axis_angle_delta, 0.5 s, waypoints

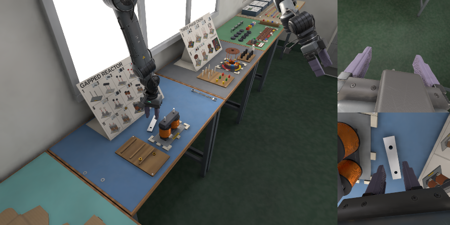R 26 -481 63, 0 0 -100, -88 -47 0, 38. L 563 0 334, 71 0 -71, 0 -100 0, 94. Base. Camera 647 -1016 799, -52 54 -66, 73 68 -1

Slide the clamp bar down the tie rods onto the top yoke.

right position: 0.0 0.0 -4.8; rotation: -0.53 -0.84 -0.11 0.4
left position: 0.0 0.0 0.0
